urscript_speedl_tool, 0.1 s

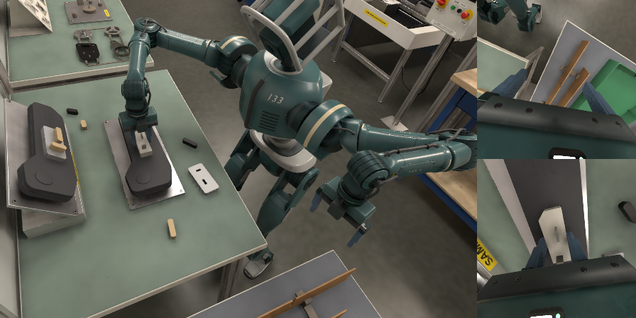R -245 802 788, -1 100 0, 90 1 44, 39. L 308 659 412, 0 100 0, 64 0 -77, 110. Base. Camera 881, 8 73 67, 99 -11 0

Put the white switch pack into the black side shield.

speedl(in_tool([0.006, -0.001, 0.028, 0.00, 0.00, 0.00]), a=5) # right
rq_move(188) # right
speedl(in_tool([0.000, 0.000, 0.000, 0.00, 0.00, 0.00]), a=5) # left
rq_move(0) # left
set_base([0.000, 0.000, 0.00])
